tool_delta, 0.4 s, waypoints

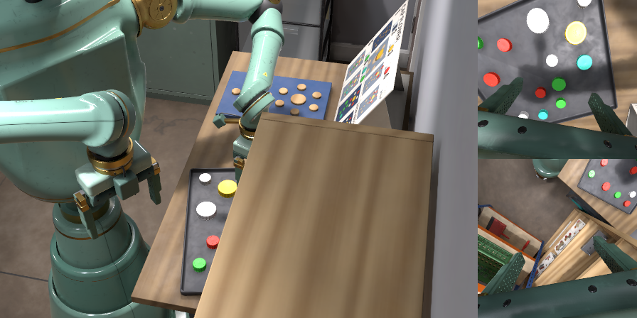R -215 870 770, 0 100 0, 80 0 61, 110. L 2 1195 1190, -1 100 0, 54 1 84, 105. Base. Camera 1348, -2 70 72, 100 3 0

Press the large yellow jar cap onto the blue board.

R500500500 L605513583500499499466 B500500500
